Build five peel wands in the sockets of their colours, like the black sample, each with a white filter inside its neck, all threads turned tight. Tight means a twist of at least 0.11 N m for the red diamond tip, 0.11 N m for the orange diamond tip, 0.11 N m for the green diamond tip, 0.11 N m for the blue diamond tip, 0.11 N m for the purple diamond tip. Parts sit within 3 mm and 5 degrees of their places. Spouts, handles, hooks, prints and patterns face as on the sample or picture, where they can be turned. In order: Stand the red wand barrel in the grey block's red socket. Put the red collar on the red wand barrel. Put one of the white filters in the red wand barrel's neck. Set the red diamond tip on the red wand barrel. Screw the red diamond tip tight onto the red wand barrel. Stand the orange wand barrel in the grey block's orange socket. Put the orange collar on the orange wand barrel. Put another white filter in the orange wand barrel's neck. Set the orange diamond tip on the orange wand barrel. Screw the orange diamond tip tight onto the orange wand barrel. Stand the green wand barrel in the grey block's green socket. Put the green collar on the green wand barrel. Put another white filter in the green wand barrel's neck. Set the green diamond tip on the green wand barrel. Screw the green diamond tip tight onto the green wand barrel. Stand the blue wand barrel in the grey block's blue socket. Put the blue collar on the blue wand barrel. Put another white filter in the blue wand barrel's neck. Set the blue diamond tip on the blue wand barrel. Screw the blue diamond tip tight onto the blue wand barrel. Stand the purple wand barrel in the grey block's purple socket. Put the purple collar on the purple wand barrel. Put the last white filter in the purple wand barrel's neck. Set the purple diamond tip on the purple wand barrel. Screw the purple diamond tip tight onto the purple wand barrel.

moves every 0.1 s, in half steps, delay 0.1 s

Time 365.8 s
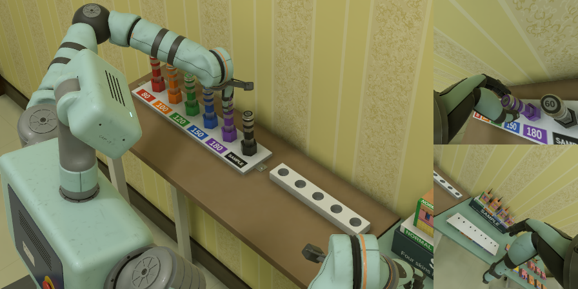C543 R552728407500600500583500556081t513490603i518589604m503590605e491726352 L494779591501600499499500400033t512483605i520438606m506438605e424718590

L497496500500466503500
hold
hold
L497496500500500500500
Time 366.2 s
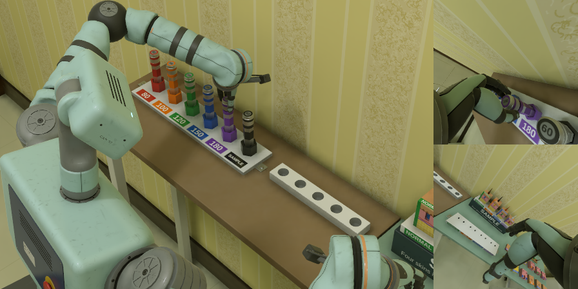C543 R552728407500600500583500556081t513490603i518589604m503590605e490726352 L495779591500600501528501404033t512483605i520438606m506438605e431714587

Lt500496500i500505500m500503500
L497498500500502500500t500494500i500507500m500509500
L497498500500506500500t500494500i500508500m500505500
L497498500500510500500t500494500i500508500m500506500
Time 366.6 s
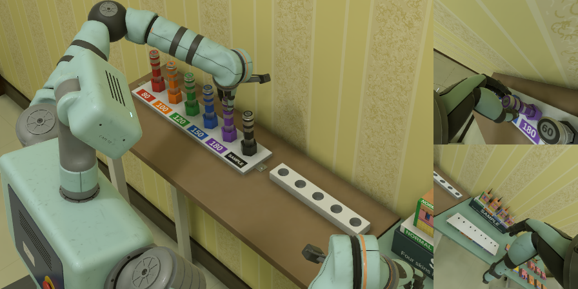C543 R552728407500600500583500556081t513490603i518589604m503590605e490726352 L494778591500600501527501404027t512481605i520441606m506441606e431714587

L497498500498516499500t501497499i500503499m500501499
L497498500498530499500t501493498i500504498m499503498
L496498499500548500500t501488497i499505498m499504498
L497498500500572500500t501488497i499506498
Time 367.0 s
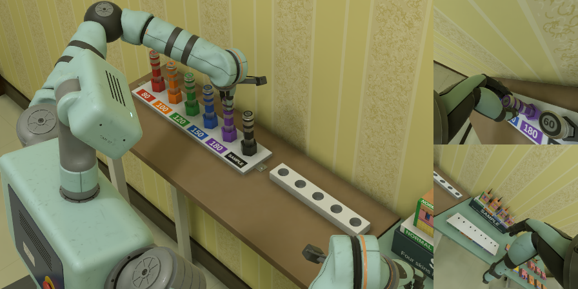C543 R552728407500600500583500556081t513490603i518589604m503590605e490726352 L495779591500600500513500401022t513479605i520445606m506445605e428716589

L497498500498588499500i499507498m500504499
L494498501498596499500
L496498502498598499500t500489497
L497498500500598497500m500504499
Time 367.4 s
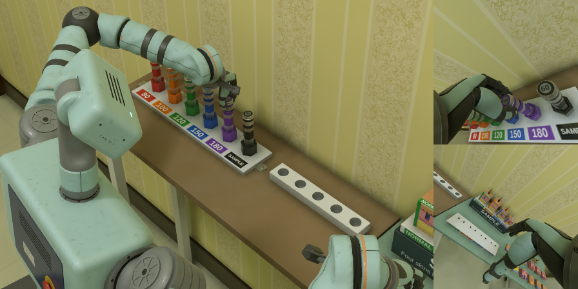C543 R552728407500600500583500556081t513490603i518589604m503590605e490726352 L494779591499600500453500412020t513478604i520445606m505445605e413722594

L498498499500598497500
L498498499498598499500
L497498500498598499500
L497498500498596499500
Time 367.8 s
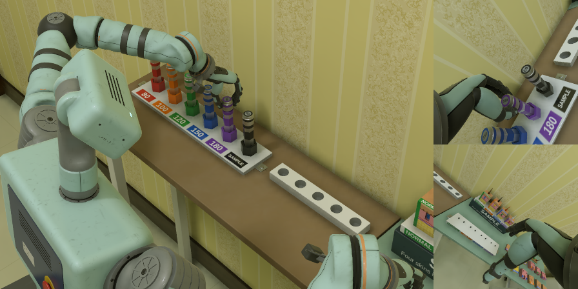C543 R552728407500600500583500556081t513490603i518589604m503590605e491726352 L494779591499600501406500466020t512477604i520444606m505445605e400726595

L499498502498596499500
L499498502498598499500
L498498499498598499500
L498496499500598500500e566528500
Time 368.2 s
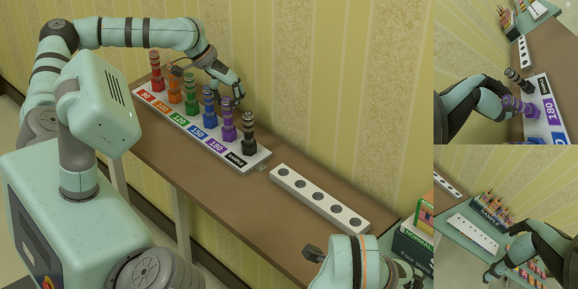C543 R552728407500600500583500556081t513490603i518589604m503590605e491726352 L494779592500600500407500538020t512478604i520444606m505445605e401731596

L498496499500594500500
L498498499500578500500
L498496499500556500500
L497496498500530500500
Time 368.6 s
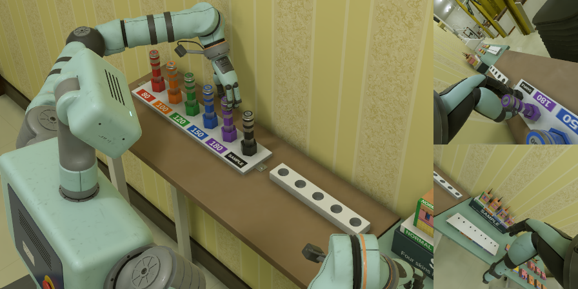C543 R552728408500600500583500556081t513490603i518589604m503590605e490726351 L495779592500600499452501588020t512478604i520444606m505445605e416736595

hold
hold
hold
hold
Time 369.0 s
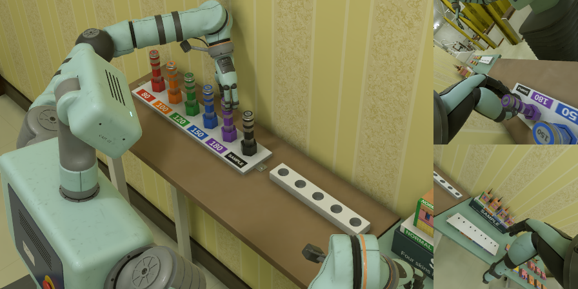C543 R552728407500600500583500556081t513490603i518589604m503590605e490726351 L495779591500600499464501593020t512478604i520444606m505445605e419737594

L497496500502498501500t500492498i499506499m500503499
L497496500500494500500t500497500i500502500m500501500
L498498499500490500500t500501500i500499500m500499500
L498498499500484500500t500501500m500499500
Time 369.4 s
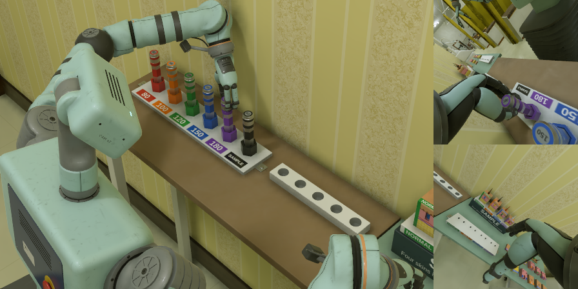C543 R552728407500600500583500556081t513490603i518589604m503590605e490726351 L495779592500600499462501592021t512478604i520444606m505445605e419737594

L497498500500466500500t500501500i500498500m500498500
L497498500500444500500t500502500i500497500m500497500e452486506
L496498499500424500500t501504500i500495500m500495500
L496496499501410498500
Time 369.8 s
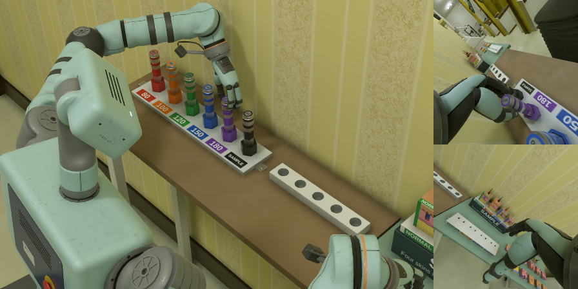C543 R552728408500600500583500556081t513490603i518589604m503590605e490726351 L495779592500600500439500579025t512480605i520442606m505443605e412735595

L497496500501406498500t501502500
L498496499500404500500
L498496499500404500500
L498498499500406497500
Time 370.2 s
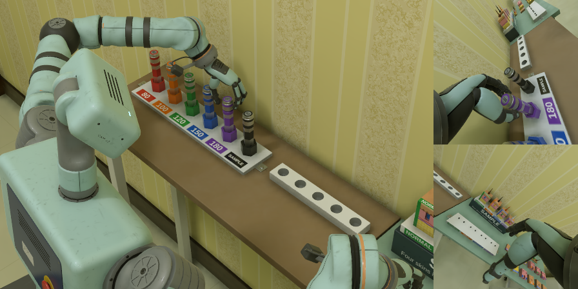C543 R552728407500600500583500556081t513490603i518589604m503590605e490726351 L494779592499600501405499530032t513483605i520438606m505439605e400728595

L498498499500406497500
L498496499500404500500
L500496500500402500500
L500496500503402500500e568484496
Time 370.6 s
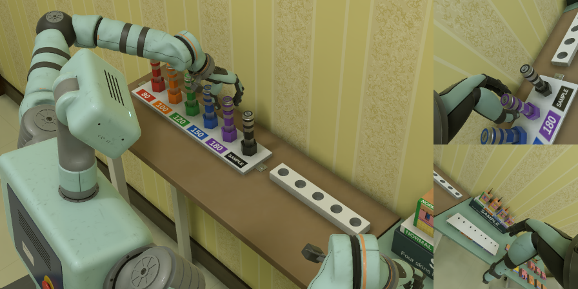C543 R552728407500600500583500556081t513490603i518589604m503590605e490726351 L494779591500600499412499452032t513483605i520438606m505439605e401724595

L499496502502402501500
L499496502502404501500
L499496502502404501500
L498496499502406501500
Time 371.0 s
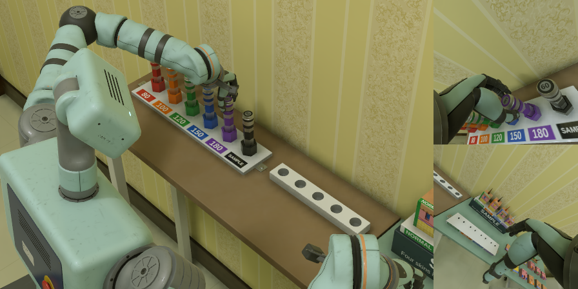C543 R552728407500600500583500556081t513490603i518589604m503590605e490726351 L495779591501600500466500406032t513483605i520438606m505439605e416721593

L498496499502422501500
L497496500500444503500
L497496500500470503500
hold
